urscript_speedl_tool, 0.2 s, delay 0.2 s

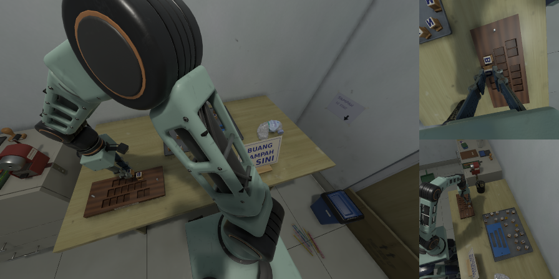R -334 509 271, 6 99 9, 28 7 -96, 21. Base. Camera 603, 0 76 65, 100 0 0

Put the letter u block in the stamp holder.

speedl(in_tool([-0.001, 0.006, 0.060, 0.00, 0.02, -0.02]), a=5)
rq_move(255)
set_base([0.000, 0.000, 0.00])
